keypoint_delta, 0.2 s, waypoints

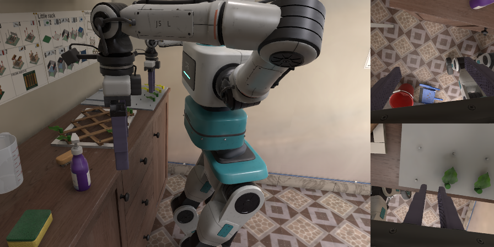R -169 439 1378, 0 100 -1, 12 1 99, 23. L -128 292 499, 0 100 0, -20 0 98, 128. Base. Camera 529, 2 42 91, 100 -4 0

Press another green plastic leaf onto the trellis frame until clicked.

R511511528500500502500500502 L500500500 B500500500
